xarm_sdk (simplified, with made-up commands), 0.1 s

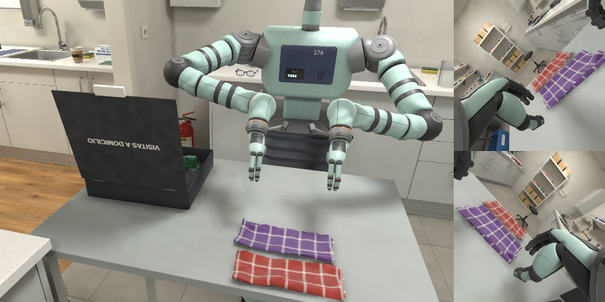R 494 -116 127, 16 0 -99, 99 -2 16, 38, tips 13 14 105, 18 65 105, 4 65 105. L 498 85 128, 17 -1 -99, -99 2 -17, 34, tips 13 -16 104, 18 -63 105, 3 -62 105. Base. Camera 1335 -34 598, -89 -18 -43, -20 98 1
right.set_servo_cartesian([493.9, -116.4, 127.4, 170.5, -0.1, 89.1])
right.set_gripper_position(405)
right.move_thumb(12.9, 13.8, 104.5)
right.move_index(17.8, 64.7, 104.9)
right.move_middle(3.7, 64.7, 105.1)
left.set_servo_cartesian([498.3, 84.7, 127.7, -170.4, -0.3, -91.0])
left.set_gripper_position(363)
left.move_thumb(12.8, -15.7, 104.4)
left.move_index(18.0, -63.0, 105.3)
left.move_middle(3.3, -62.5, 105.4)
base.move(0.0, 0.0, 0.0)

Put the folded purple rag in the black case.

right.set_servo_cartesian([508.5, -116.9, 111.8, 171.2, -0.4, 89.1])
right.set_gripper_position(413)
right.move_thumb(13.0, 13.1, 104.5)
right.move_index(17.8, 65.0, 104.9)
right.move_middle(3.9, 64.8, 105.1)
left.set_servo_cartesian([515.1, 83.8, 113.1, -171.1, 0.1, -91.0])
left.set_gripper_position(360)
left.move_thumb(12.7, -15.6, 104.4)
left.move_index(17.3, -63.5, 105.0)
left.move_middle(3.3, -63.1, 105.5)
base.move(0.1, 0.1, 0.0)
